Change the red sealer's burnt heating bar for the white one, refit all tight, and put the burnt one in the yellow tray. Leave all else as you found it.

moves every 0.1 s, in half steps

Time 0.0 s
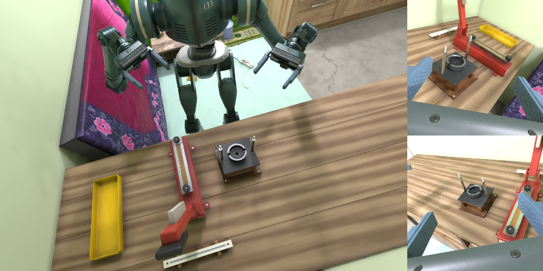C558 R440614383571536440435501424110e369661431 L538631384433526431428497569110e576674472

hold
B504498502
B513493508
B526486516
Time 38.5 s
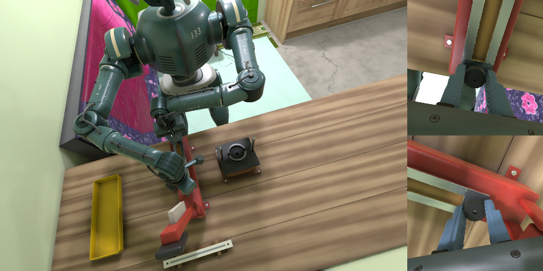C558 R459677303500600499580500440027e392620339 L445677354500600500406500467027e519619367

R501500504502392501500 L498500500500390500500
R501500504502390501500e500492500 L498500500500392498500
R499500504502390501500 L498500500500392498500
R499500502502390501500 L498500500500390500500
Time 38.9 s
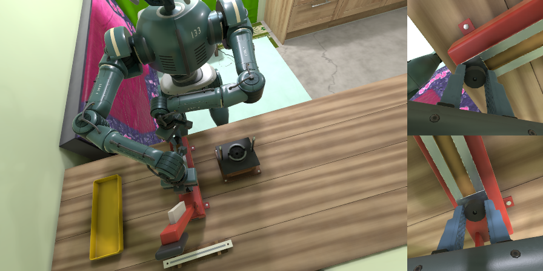C558 R459677303501600499598500518027e392619339 L446677355500600500460500408027e519621367

R499500502502392501500 L498500500500390500500e498506500
R499500502501392504500 L498500499500392500500
R499500502501390504500e502492500 L498500499500392500500
R499500502501390504500 L498500499500392500500
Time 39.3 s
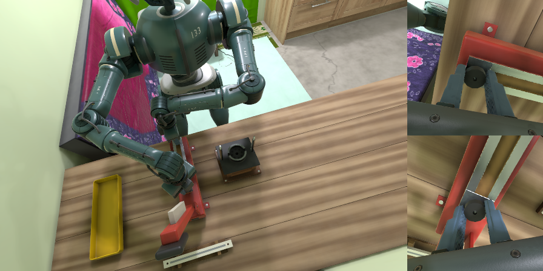C558 R459676303501600499554500584027e392618339 L446677355500600500539500408027e519623368

R497500503501390504500 L498500499500390500500
R497500503501392504500 L498500499498390500500e498504500
R497500503500392502500 L497500497498390499500
R498500500500390502500e498492500 L497500497500392498500
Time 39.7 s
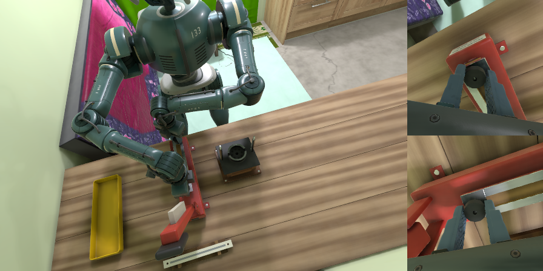C558 R459676303501600500475501597027e392618339 L445677355500600501594500466027e519625368

R498500500501390504500 L499500496500392500500
R498500500500392502500 L499500496498392500500
R498500500500392502500 L499500496498390499500
R498500500500392502500 L500500498498390499500
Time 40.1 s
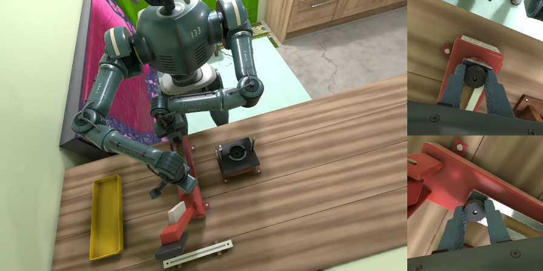C558 R459676303501600499418501557027e392618338 L445677355500600501593500536027e519629368

R498500500500398502500e500492500 L500500498500398498500e499510502
R498500500500436502500 L501500498500436500500
hold
L501500498
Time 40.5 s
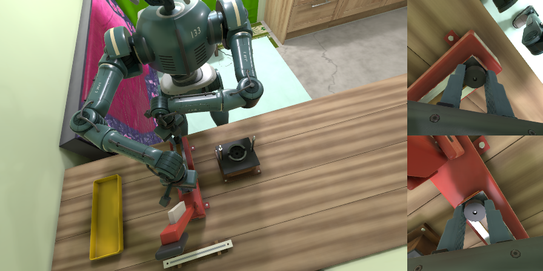C558 R459676304501600499401501512027e392617338 L445677355499600500565500576027e519630369

hold
R498500500500508502510 L501500498500508498510
R498500500500546502500 L501500498500546498509
R498500500500586500500 L500500500500586500500
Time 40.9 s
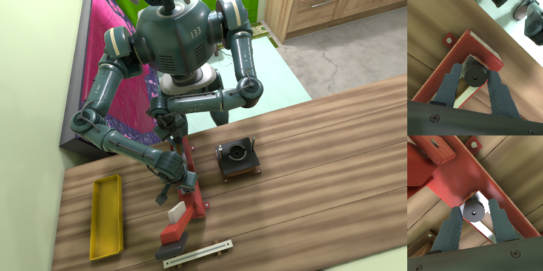C558 R458676304500600500406500535037e392617338 L445677354500600500581500559036e518630369

R502498500500604500500 L500500500500604502500
R500500500500608500500e504498499 L500500500500608502500
R500500500500610500500 L500500500500610500500
R500500500500608498500 L500500500500608500500
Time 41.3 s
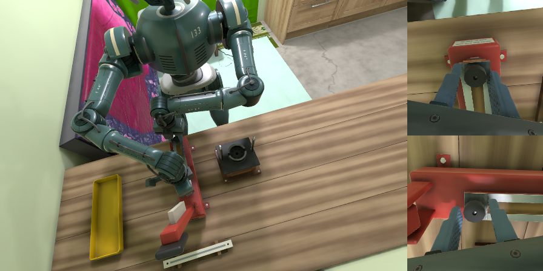C558 R459676304500600500461500592037e392617338 L445677355500600500598500481036e519627368

R500500500500608498500e500500500 L500500500500608500500e499482496
R500500500498608500500 L500500500500608500500
R500498500498610500500 L500500500500610502500
R500500500500608498500 L500500500500608502500
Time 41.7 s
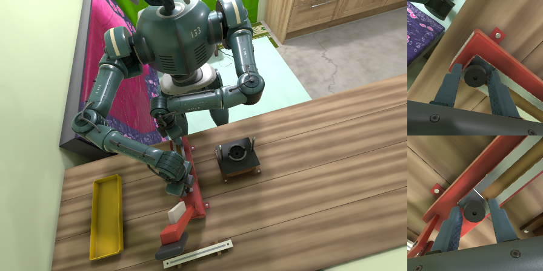C558 R459676304500600500531501595037e392618338 L445677355500600500562500422036e519624368

R500500500500608498500e498500500 L500500500500608500500
R500502500500608498500 L500500500500608500500
R500500500500610498500 L500500500500610500500e500484498
R500500500500610500500 L500500500500610500500
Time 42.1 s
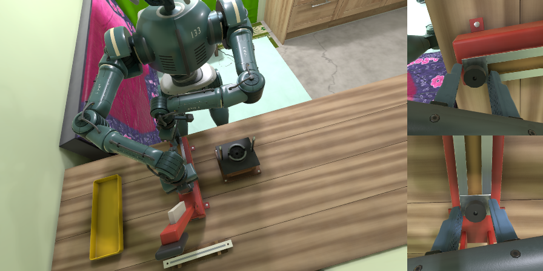C558 R459676304500600500591500542037e392619339 L445677355500600500485500401036e519622367

R500500500500608500500 L500498500500608500500
R500500500500608498500e498504500 L500500500500608500500
R500500500498608499500 L500500500500608500500
R500500500498608500500e502500500 L500500500500608500500
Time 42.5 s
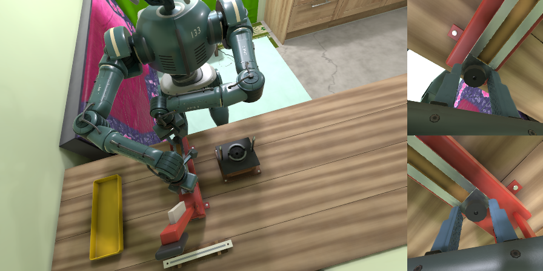C558 R459676304500600500589500454037e392620339 L445677355500600500412500452036e519620367

R500500500500608498500 L500500500500610502500
R500500500500608498500 L500500500500610502500
R500500500500610500500e500502500 L500500500500608500500e500486500
R500500500500602500500 L500500500500600500500
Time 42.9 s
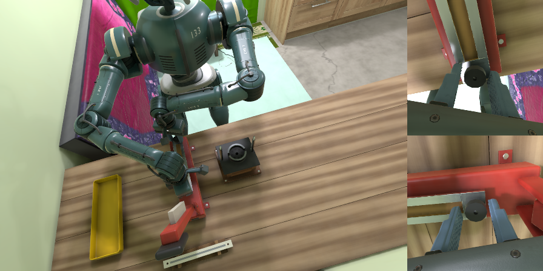C558 R459676303500600500527500404037e392620339 L445677355500600500405500531036e519619367

R500500500498562499500 L500500500500564500500
R500500500500522500500
R500500500500504500500
hold
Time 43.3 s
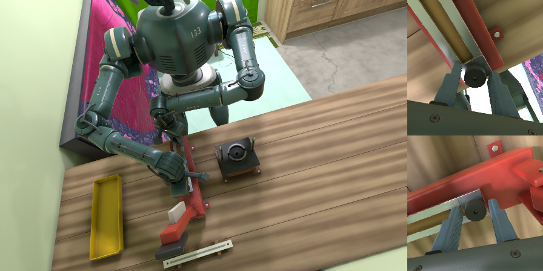C558 R459676303500600500509500400037e392621339 L445677355500600500412500548036e519618367

hold
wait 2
R500500500500488500486 L500500500500490500486
R500500500500472500500 L500500500500472500500
R500500500500440500500 L500500498500440500500
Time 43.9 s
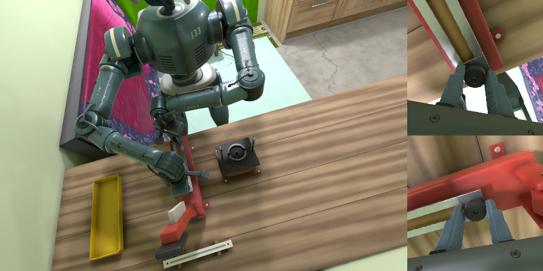C558 R458676303500600499519499402028e392621339 L445677355500600500408500539027e519618367

R500500502502410501500e500492500 L500500500500410500500
R500500502502398501500 L500500500500396500500
R500500502502394501495 L500500500500396500500
R501500504500392502500 L500500500500394500500
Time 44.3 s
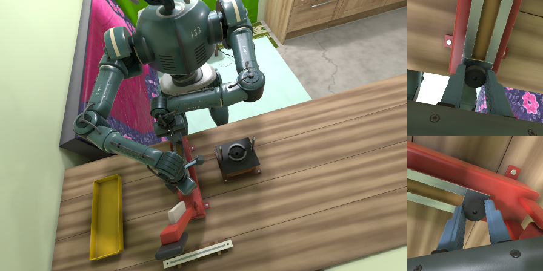C558 R459676303500600499579499439027e392620339 L445677355500600500405500468027e519620367

R501500504500394502500e500492500 L500500500500394500500e498500499
R499500504502394501500 L500500500500394498500
R499500504503392503500 L500500498500394498500
R499500504503394503500 L500500498500394500500
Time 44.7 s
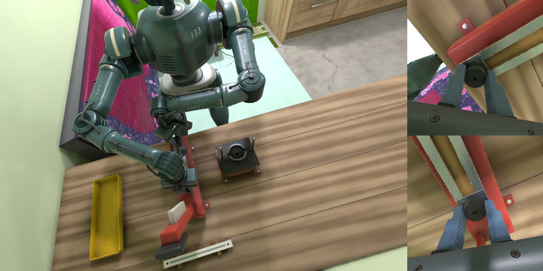C558 R459676303501600499599499514027e392619339 L445677355500600500456500410027e519621367

R499500504503394503500e504492499 L500500498500392500500
R499500504501394504500 L500500498500394500500
R497500503501394504500 L500500498500394500500
R497500503501392504500 L500500498500394498500e498506500
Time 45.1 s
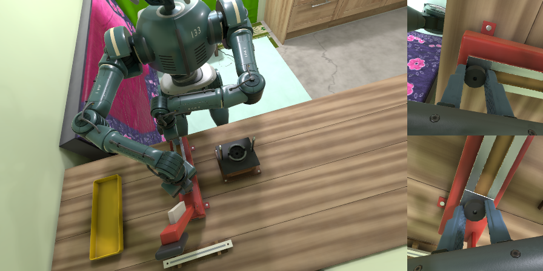C558 R459676303501600499559500581027e392618339 L445677355500600500534500406027e519623368

R497500503501394504500 L500500498500394498500
R497500503501394504500e500494500 L500500498500394500500
R497500503501394504500 L500500498500394500500
R498498500500394502500 L500498498500394500500
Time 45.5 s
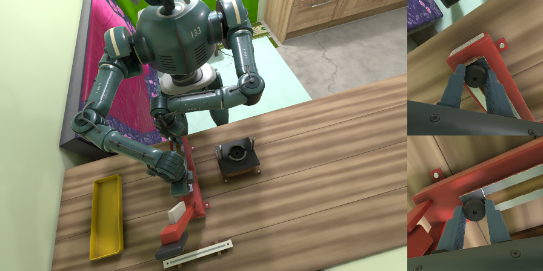C558 R459676303500600499483501599027e392618339 L445677355500600500591500459027e519625368

R498498500502394501500e500496500 L500498498500392498500
R498498500500394502500 L500498498500394498500e498504500
R498496500500394502500 L500496500498394500500
R498496500500394502500 L500496500498394500500
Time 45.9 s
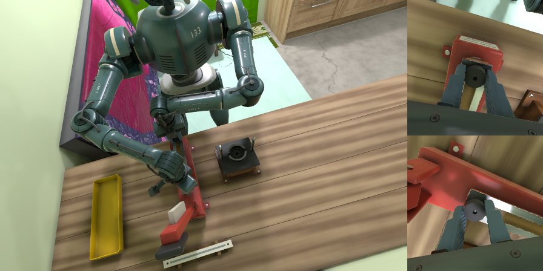C558 R459676304500600500417500556027e392617338 L445676355500600500593500537027e519628368

R498496500500402502500e498494500 L500498500500402500500
R498498500500438502500 L498498500500438500500
R500498500500478500500
R500500500 L500500500500496500500
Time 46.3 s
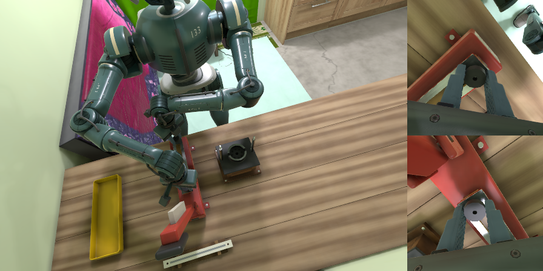C558 R459675304500600500401500512027e392616338 L445676355500600500565500576027e519629369

R500500500500500500500
hold
R500496500 L500496500
R500478500 L500478500
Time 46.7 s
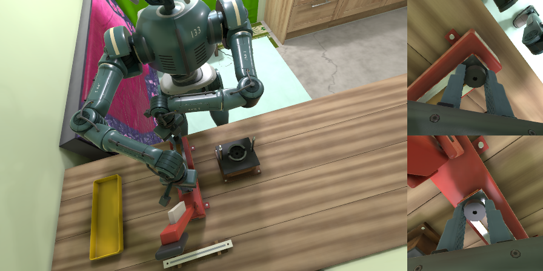C558 R459675304500600500401500512027e392616338 L445676355500600500565500576027e519629369

R495458497 L502460501500506500500
R477458481 L518460508500532500500
R455474462 L538478513500558500500
R437504448 L552506518502576500500
